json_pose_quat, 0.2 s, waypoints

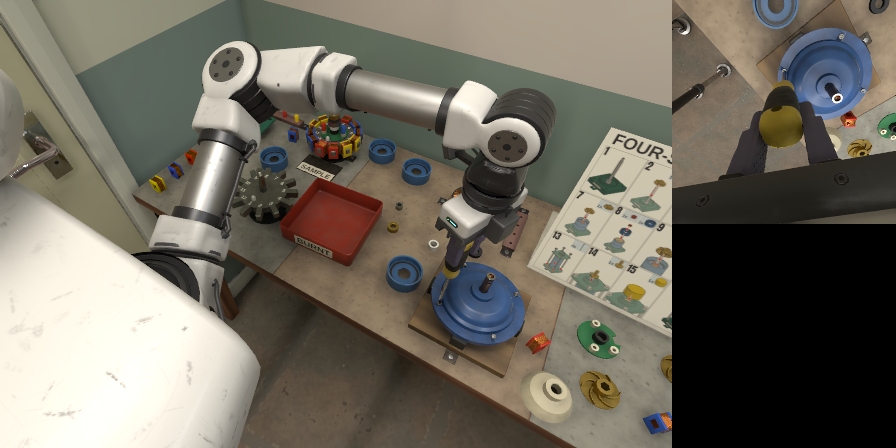R 579 -253 1029, 0 0 -100, 91 -41 0, 30. Base. Camera 199 -266 1499, 54 34 -77, 53 -85 -1
{"arm": {"position": [0.579, -0.253, 1.029], "rotation": [0.001, -0.841, -0.541, 0.001], "gripper": 0.030}, "base": [0.000, 0.000, 0.000]}

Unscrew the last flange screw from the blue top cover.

{"arm": {"position": [0.579, -0.253, 1.034], "rotation": [0.005, -0.870, -0.493, 0.001], "gripper": 0.020}}
